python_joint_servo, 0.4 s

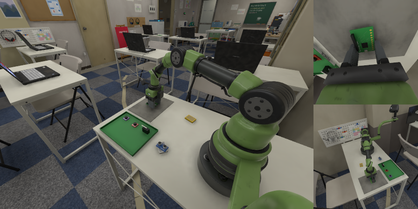R joints 18 75 55 -14 56 -33, 409 -130 27, 3 0 -100, 0 -100 0, 44. Camera 54 311 423, 50 -64 -58, -79 -61 0
arm.servo_j([0.311, 1.317, 0.965, -0.247, 0.976, -0.581])
arm.gripper.move(0.044)

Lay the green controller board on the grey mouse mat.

arm.servo_j([0.310, 1.356, 0.927, -0.246, 0.972, -0.579])
arm.gripper.move(0.034)
